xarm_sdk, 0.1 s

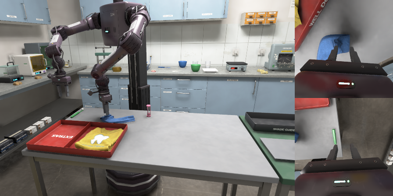R 469 -132 152, 0 0 -100, 51 -86 0, 40. L 328 127 46, 2 7 -100, -32 -94 -7, 38. Base. Camera 975 1063 509, -71 -63 -32, -66 75 -2
right.set_servo_cartesian([468.7, -131.9, 152.2, -179.9, 0.1, 30.8])
right.set_gripper_position(309)
left.set_servo_cartesian([328.4, 127.1, 46.2, -175.7, 0.1, -18.9])
left.set_gripper_position(291)
base.move(0.0, 0.0, 0.0)

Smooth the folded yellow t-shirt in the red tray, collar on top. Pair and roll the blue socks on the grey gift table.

right.set_servo_cartesian([468.6, -132.2, 152.2, -179.9, 0.0, 30.8])
left.set_servo_cartesian([330.4, 120.2, 44.5, -172.1, 0.2, -13.9])
left.set_gripper_position(314)
base.move(0.0, -0.1, 0.0)
